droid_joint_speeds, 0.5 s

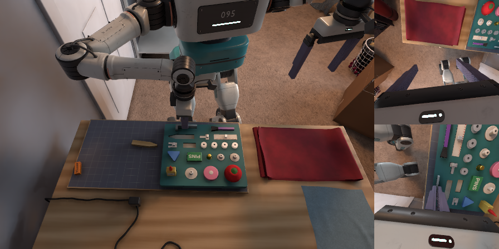R joints 89 53 -91 127 -91 89 -2, 355 -195 51, 0 0 -100, 97 -25 0, 5. L joints 122 50 -93 110 -62 103 -117, 380 213 250, 0 0 -100, 0 -100 0, 128. Torso joints 232. Camera 786 -287 702, -55 13 -83, 23 97 0

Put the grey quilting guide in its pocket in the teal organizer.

[-0.04, 0.01, -0.02, 0.00, -0.05, -0.03, -0.02, 1.00, 0.00, 0.00, 0.00, 0.00, 0.00, 0.00, 0.00, 0.00, 0.000]
